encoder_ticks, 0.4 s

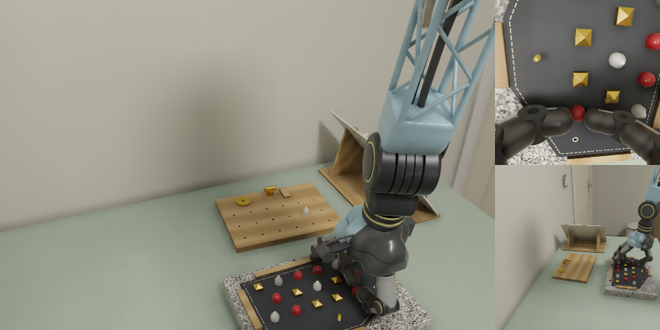R joints 23 42 1 125 14 4 -23, 572 -206 45, 15 -4 -99, 96 -23 16, 10, tips 0 -17 156, 30 95 176, 0 17 161, -30 95 176. Torso joints 594. Camera 203 274 640, 71 -49 -52, -57 -82 0
2311,2521,2055,3476,2206,2094,1783,10,0,-17,156,30,95,176,0,17,161,-30,95,176,594

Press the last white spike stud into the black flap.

2271,2508,2011,3415,2209,2182,1811,14,0,-19,157,30,113,166,0,17,161,-30,113,167,594
